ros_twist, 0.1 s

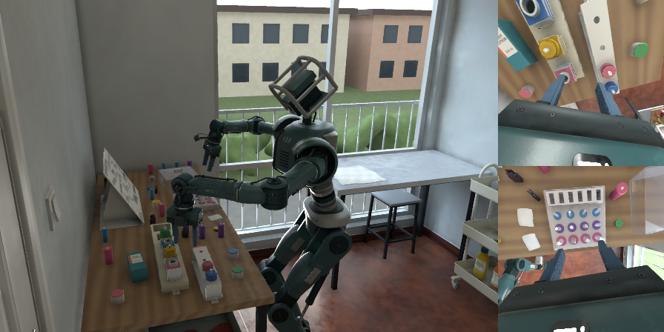R 444 -318 201, 26 -4 -96, 33 -94 13, 62. L 518 368 163, 0 -1 -100, -94 34 0, 58. Base. Camera 431 1626 853, -9 -94 -32, -100 10 1

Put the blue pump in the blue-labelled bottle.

right_twist: {linear: {x: 0.000, y: 0.000, z: 0.000}, angular: {x: 0.00, y: 0.00, z: 0.00}}
right_gripper: {position: 0.062}
left_twist: {linear: {x: -0.130, y: 0.124, z: -0.012}, angular: {x: 0.00, y: -0.02, z: 1.70}}
left_gripper: {position: 0.058}
cmd_vel: {linear: {x: 0.000, y: 0.000}, angular: {z: 0.00}}
